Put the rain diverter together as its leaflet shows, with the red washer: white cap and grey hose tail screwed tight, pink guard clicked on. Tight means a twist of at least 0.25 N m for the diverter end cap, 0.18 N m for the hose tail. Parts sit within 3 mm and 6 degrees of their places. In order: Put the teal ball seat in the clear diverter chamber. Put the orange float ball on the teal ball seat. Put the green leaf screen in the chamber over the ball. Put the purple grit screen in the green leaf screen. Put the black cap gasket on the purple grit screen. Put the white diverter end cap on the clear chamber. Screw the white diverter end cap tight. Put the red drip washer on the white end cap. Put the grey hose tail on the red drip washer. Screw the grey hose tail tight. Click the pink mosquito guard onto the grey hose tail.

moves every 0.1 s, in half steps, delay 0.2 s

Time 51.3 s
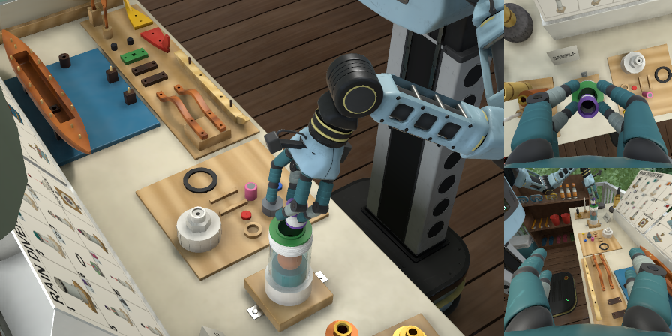C544 R466688610532541415406502466112t519434631i519566631m481566631r481434631e510699687 L511713449462592487467500594023t519520631i519481631m481478632r481522632e599695469

L502510500m500520493
L502512500r500479492
L502518500m500520492
L502524500m500521492
L502526502r500478492
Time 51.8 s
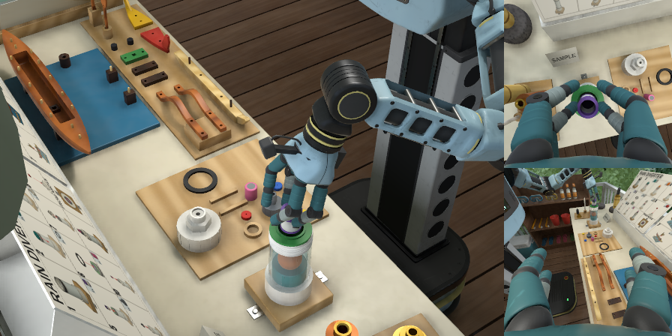C544 R466688610532541415406502466112t519434631i519566631m481566631r481434631e510699687 L509715449462591486467500594023t519520631i519481631m481479632r481522632e599696469

L502524502
L502518502r500478491
L502512502m500522491r500477491
hold
L502502500
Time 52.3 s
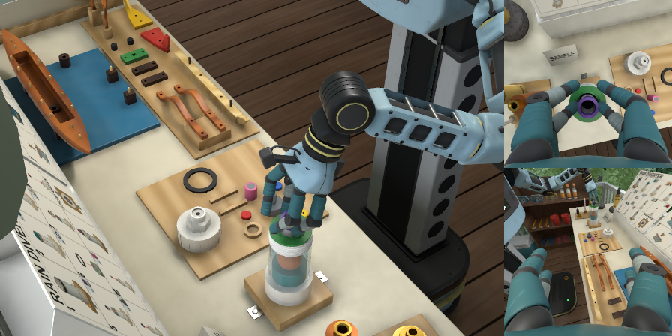C544 R466687610532541415406502465112t519434631i519566631m481566631r481434631e510699687 L509720449462591486467500594023t519520631i519481631m481479632r481522632e600697470

L502502500r500476491
Lm500523491r500476490
hold
Lm500501500r500498500
Lt500507502i500493502m500495502r500505502
Lt500522504i500478504m500480504r500519503
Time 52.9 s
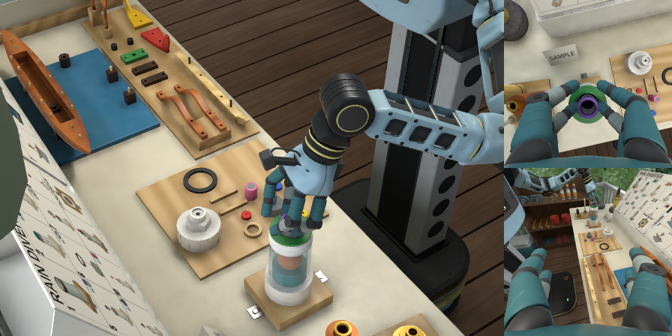C544 R466688610532541415406502465112t519434631i519566631m481566631r481434631e510699687 L509721449462591486467501594023t519520631i519481631m481479631r481522632e600697470

Lt500536501i500465502m500464502r500530501
L502502500t500536498i500464499m500461499r500537498
Lt500525496i500472496m500472496r500528496
Lm500485496
Li500492498r500507498
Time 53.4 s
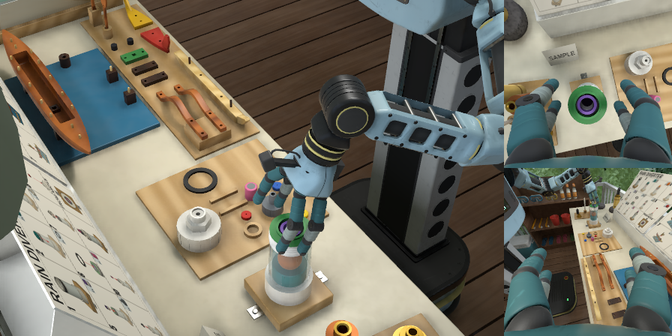C544 R466688610532541415406502465112t519434631i519566631m481566631r481434631e510699687 L509721449462591486467500594087t519554634i519450635m481449635r481550635e600698470

hold
L500494502t500495500i500505500m500505500r500494500
L499468506500498500500t500488500i500512500m500512500r500488500
L493446516502498498500m500512500r500488500
L477456544505494493500t500490499i500510499m500511499r500489499
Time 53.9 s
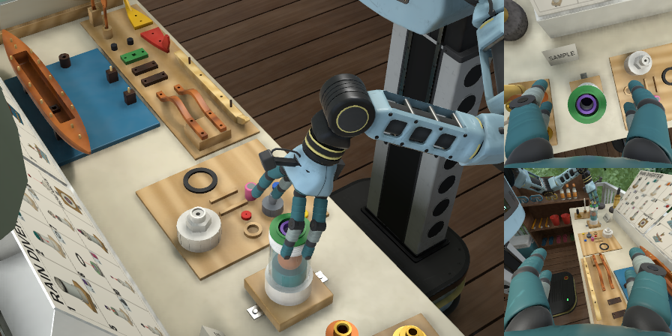C544 R466688610532541415406502466112t519434631i519566631m481566631r481434631e510699687 L509721449462591486467500594112t519564631i519436631m481436631r481565631e601697470

L459486573508492488500t500489500i500510500m500511500r500489500e426512508
L447524594509490486500t500489495i500511497m500511495r500489495e418524518
L443548603509490486500t500488489i500512491m500512489r500488489e418530527
L444560605509490486500t500494491i500511488m500507492r500493492
L446564604509490486500t500495492i500506491m500506492r500494492e428516526
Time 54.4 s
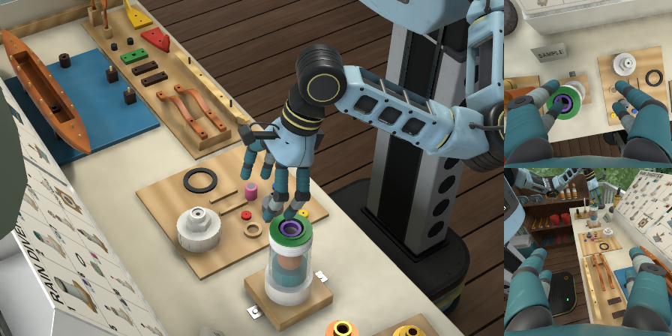C544 R466688610532541415406502466112t519434631i519566631m481566631r481434631e510699687 L502717461469594489462499593072t519543629i519455630m481456629r481544629e590698470

L446566604509490484500t500499500i500501501m500502500r500498500
L445568602509490484500t500494499i500507501m500509498r500491498
L446568604509490484500t500499500i500502499m500502500r500498500
L446568604509488486500t500495498i500508496m500507498r500493498e425512548
L446568604509488486500t500493497i500512495m500511497r500489497e425504550
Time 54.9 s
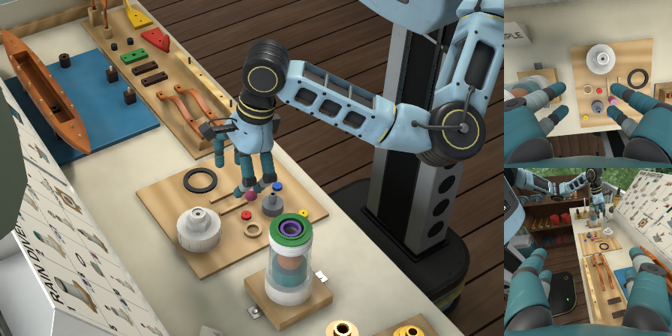C544 R466688610532541415406502466112t519434631i519566631m481566631r481434631e510699687 L490731482481598492455498589054t519535621i519465623m481466622r481534622e574702477

L445568602507490486500t500493497m500512496r500488496
L445566601507490486500t500505500i500493500m500492500r500508500
L447568600507490486500t500507500i500489500m500489499r500511499
L452574589506490488500
L463582574506492490500t500502500m500496499
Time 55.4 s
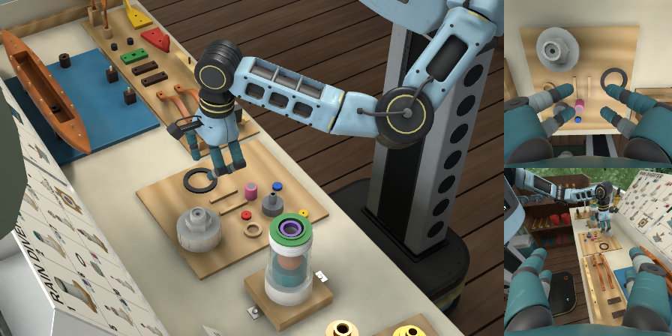C544 R466688610532541415406502466112t519434631i519566631m481566631r481434631e510699687 L480744502492600497448499586039t519530618i519474618m481474619r481526619e558704488

L476576548503494493500
L489564525
L496542511
hold
hold
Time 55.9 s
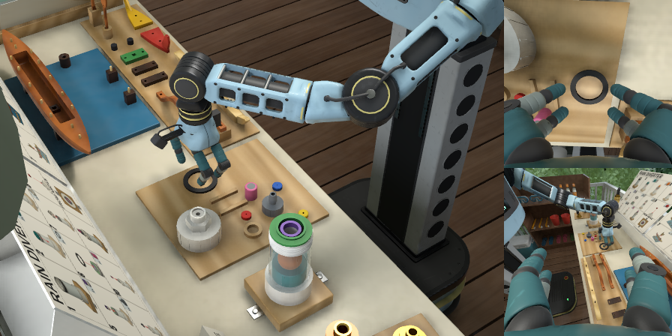C544 R466688610532541415406502466112t519434631i519566631m481566631r481434631e510699687 L472761516501600499443501582056t519536618i519464619m481465618r481536618e547705501

hold
hold
L503498497
hold
hold
hold
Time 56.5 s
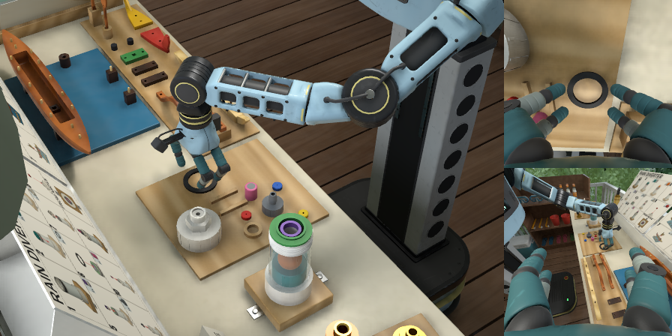C544 R466688610532541415406502466112t519434631i519566631m481566631r481434631e510699687 L472763517500600499443501582056t519536618i519464619m481465618r481536618e547705502

hold
L502512500502500500500
L504526499
L504532499
L504530499
L502522500
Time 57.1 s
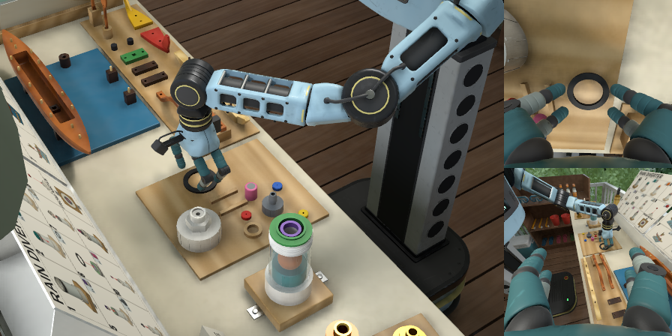C544 R466688610532541415406502466112t519434631i519566631m481566631r481434631e510699687 L472764516500600500444500583056t519536618i519464619m481465618r481536618e547706502

hold
L502506502
hold
hold
Li500501500
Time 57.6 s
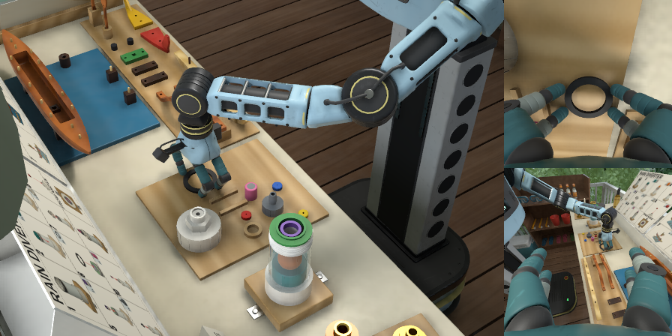C544 R466687611532541415406502465112t519434631i519566631m481566631r481434631e510699687 L472768516500600500443500582056t519536618i519464618m481464618r481536618e547706503

Lt500501500
hold
Lm500499500
hold
Lr500500501
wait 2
Lt500490492i500511492m500511492r500490492
L502508500t500497499i500504499m500504499r500496499
Lt500497500i500506499m500506499r500494499
Li500503501
L504504499i500504500
hold
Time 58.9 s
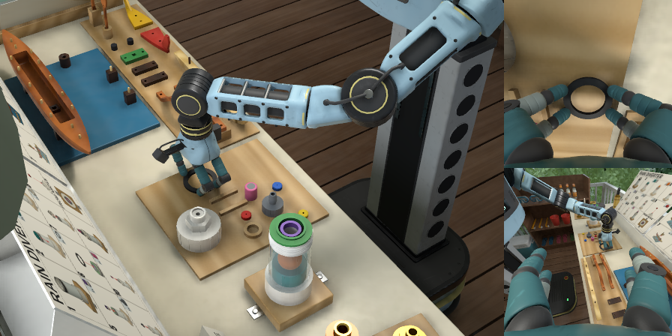C544 R466688610532541415406502466112t519434631i519566631m481566631r481434631e510699687 L472769516500600500443500582048t519531616i519468616m481468616r481533616e547706504

L504498499
L504486499
L503458497e501496494
L507428494t500497498i500505498m500504498r500495498
L518402480t500497498i500504498m500505498r500495498
L529392463t500496498i500505498m500506498r500494498
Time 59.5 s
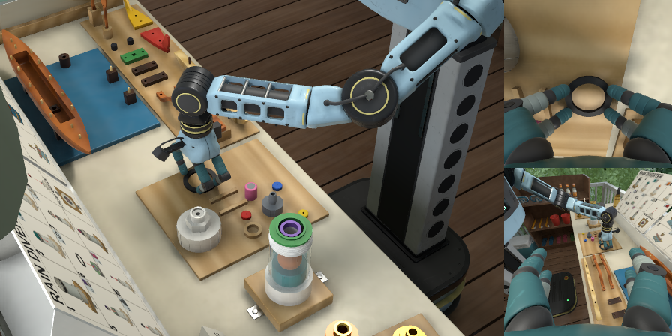C544 R465688610532541415406502466112t519434631i519566631m481566631r481434631e510699687 L472766516500600500443500583044t519531616i519470616m481470616r481530616e548706503

L544396441m500507497r500494497
L556408422i500507497r500493497
L567424407e554470420
L572434402e563458414
L576440399e569446413
